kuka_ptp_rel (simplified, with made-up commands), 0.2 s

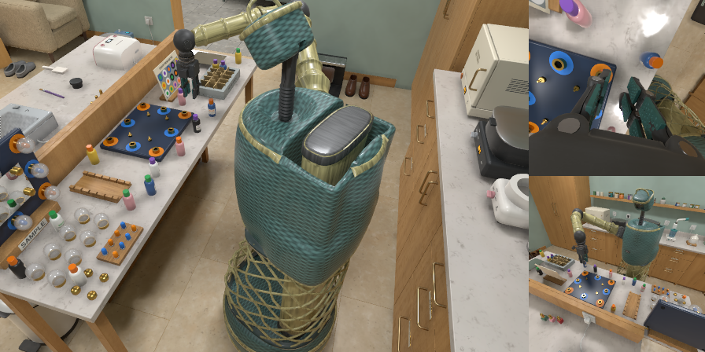R joints 118 46 71 115 108 83 -47, 656 -154 143, 1 0 -100, -93 -37 -1, 30. Torso joints 557. Base. Camera -458 755 1015, 43 -57 -70, -78 -63 2

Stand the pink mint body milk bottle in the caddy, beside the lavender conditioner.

PTP_REL {A1 0.27, A2 -4.18, A3 0.64, A4 1.62, A5 1.03, A6 -1.69, A7 5.30}
